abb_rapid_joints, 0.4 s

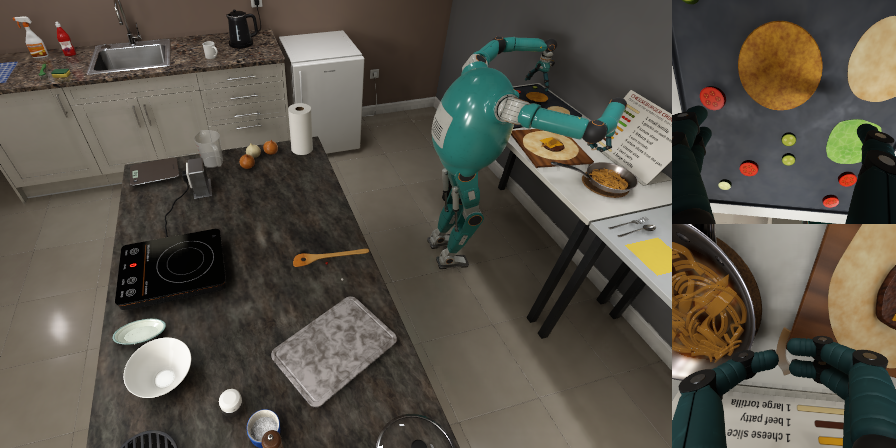R joints 79 66 -65 93 91 -90 -63, 495 -273 968, 0 1 -100, -30 95 1, 8, tips 0 -14 129, 12 11 131, -12 12 130. L joints 78 68 -64 68 -89 91 -61, 544 413 975, 0 0 -100, 22 -98 0, 126, tips 0 84 140, 12 -82 141, -12 -83 142. Torso joints 485. Base. Camera -1049 -1829 2151, 11 71 -69, 99 -16 0
T_ROB_R: MoveAbsJ [79.2,65.6,-64.7,92.7,91.3,-90.0,-63.3], vmax, fine, tool0;
T_ROB_R: g_MoveTo 8.2;
T_ROB_R: Set_thumb [0.0,-13.7,129.4];
T_ROB_R: Set_index [11.5,11.0,130.6];
T_ROB_R: Set_middle [-11.5,12.1,130.4];
T_ROB_L: MoveAbsJ [78.5,67.9,-64.0,67.6,-88.7,91.1,-60.9], vmax, fine, tool0;
T_ROB_L: g_MoveTo 126.1;
T_ROB_L: Set_thumb [0.0,83.8,140.5];
T_ROB_L: Set_index [11.5,-82.4,141.3];
T_ROB_L: Set_middle [-11.5,-82.6,141.5];
Set_torso [485.3];
Set_base [0.0,0.0,0.0];

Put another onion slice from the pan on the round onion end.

T_ROB_R: MoveAbsJ [82.1,57.2,-66.2,102.4,90.1,-90.4,-45.1], vmax, fine, tool0;
T_ROB_R: g_MoveTo 6.4;
T_ROB_R: Set_thumb [0.0,-12.1,128.5];
T_ROB_R: Set_index [11.5,10.6,130.5];
T_ROB_R: Set_middle [-11.5,11.1,130.0];
T_ROB_L: Set_thumb [0.0,84.0,140.3];
T_ROB_L: Set_index [11.5,-82.7,141.2];
T_ROB_L: Set_middle [-11.5,-82.9,141.4];
Set_base [0.0,0.1,0.0];
